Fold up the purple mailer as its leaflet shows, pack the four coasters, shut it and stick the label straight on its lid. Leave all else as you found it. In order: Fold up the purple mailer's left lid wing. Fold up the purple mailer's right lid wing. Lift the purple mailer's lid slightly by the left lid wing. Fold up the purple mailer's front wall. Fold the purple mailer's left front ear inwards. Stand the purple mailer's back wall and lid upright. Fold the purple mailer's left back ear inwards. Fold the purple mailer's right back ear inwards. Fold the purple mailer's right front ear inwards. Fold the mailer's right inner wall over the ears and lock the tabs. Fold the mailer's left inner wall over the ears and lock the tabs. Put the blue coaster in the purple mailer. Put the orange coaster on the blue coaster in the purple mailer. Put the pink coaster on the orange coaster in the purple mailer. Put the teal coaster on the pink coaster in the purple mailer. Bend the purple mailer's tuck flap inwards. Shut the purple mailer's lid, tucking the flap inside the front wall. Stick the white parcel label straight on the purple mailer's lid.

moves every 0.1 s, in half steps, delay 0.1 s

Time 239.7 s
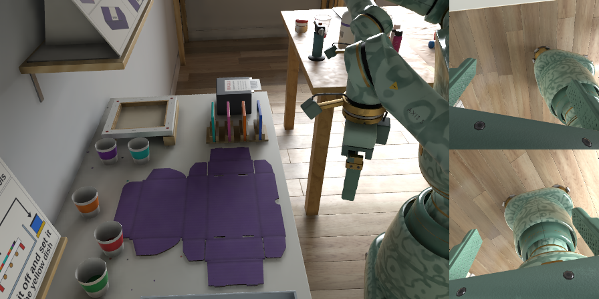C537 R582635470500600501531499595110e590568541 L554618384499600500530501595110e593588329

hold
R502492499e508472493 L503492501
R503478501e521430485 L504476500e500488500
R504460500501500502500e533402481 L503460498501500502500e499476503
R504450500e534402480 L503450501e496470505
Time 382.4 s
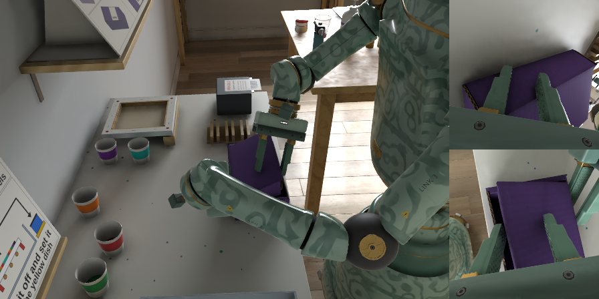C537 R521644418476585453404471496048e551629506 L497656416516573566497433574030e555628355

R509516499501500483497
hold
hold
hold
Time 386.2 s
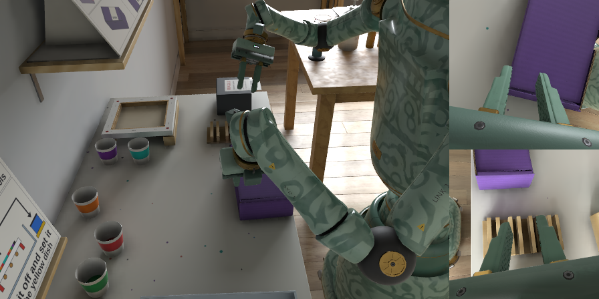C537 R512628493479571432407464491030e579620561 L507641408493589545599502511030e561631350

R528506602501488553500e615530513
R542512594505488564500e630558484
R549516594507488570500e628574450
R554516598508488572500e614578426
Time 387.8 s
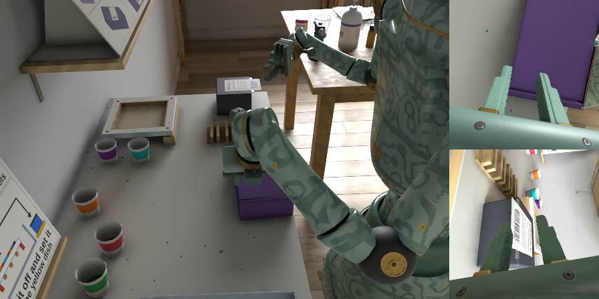C537 R529641533438516423490401488030e622646536 L507641408493589545599503510030e561631351

R500520493489500509500
R499508494
R494504494498500501500
R484500489498500501500
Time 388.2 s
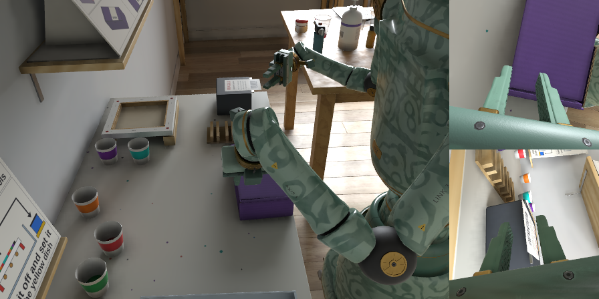C537 R529645532438507422496400495030e620649531 L507641408492589545599503510030e561631351

R477502481498500501500
R474502476497500502500
R475502478
R482500485
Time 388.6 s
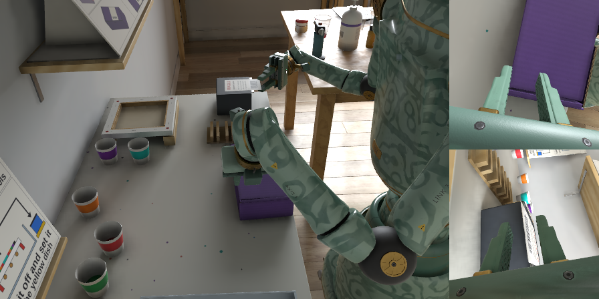C537 R523645528438504422497400497030e617650528 L507641408493589545599503510030e561631351

R494500494
hold
hold
hold
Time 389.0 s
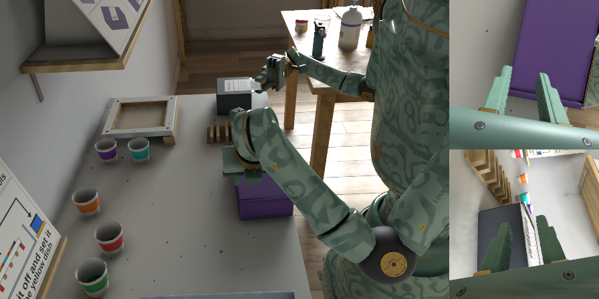C537 R522646526438504422497400497030e615651527 L507641408493589545599503510030e561631351

hold
hold
R503498501
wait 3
R500500500498500501496 L500498500500500500496
hold
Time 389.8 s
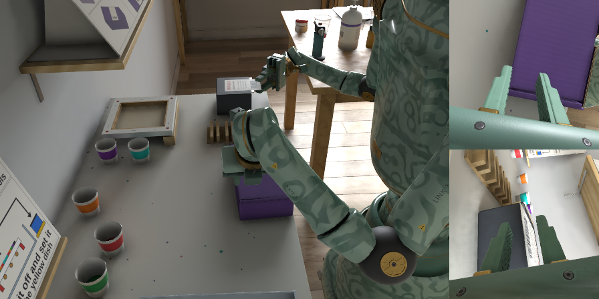C537 R522645526438504422497400497030e615651527 L507641408493589545599503510030e561631351

R500500500500500500496
L502500499500500500496
R501498502500500500496
L500500500500500500496
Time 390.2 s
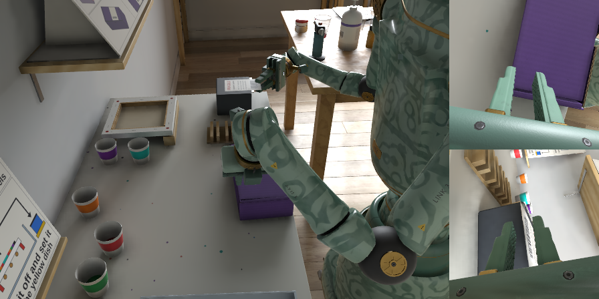C537 R522646526438503422498400497018e615651527 L507641408493589545599503510022e561631350

R500500500500500500496
L500498500500500500496
R502498499501500502496
L502500499500500500496
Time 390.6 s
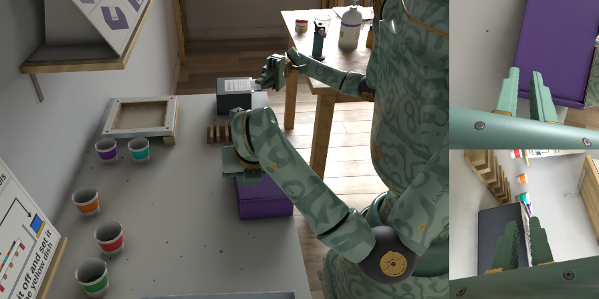C537 R522646527438503422498400498010e615651527 L507641408493589545599503510014e561631351

R502500499500500500497
R500500500 L501498502500500500497
R500500500500500500497 L501498502
L500498500500500500497
